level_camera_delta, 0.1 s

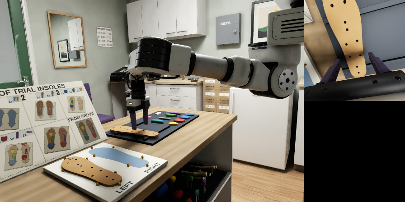R -66 267 905, 0 100 0, 56 0 83, 76. Base. Camera 327, -1 18 98, 100 5 0

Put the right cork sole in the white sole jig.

R500506499 B500500500
